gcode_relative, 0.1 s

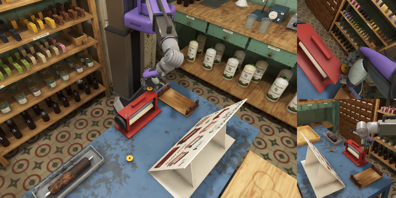R 354 -509 146, 4 1 -100, -99 -11 -4, 36, tips 15 20 122, 24 72 123, 7 71 122, -7 29 66, -17 31 59. Base. Camera 737 -1162 852, -35 60 -72, 85 53 2

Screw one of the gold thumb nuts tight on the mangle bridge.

G91 G1 X0.3 Y0.0 Z-0.1 A-0.3 B-0.1 C12.4 S37.9
M100 (middle) 0.0 1.0 0.0
M100 (little) 0.1 0.7 5.2
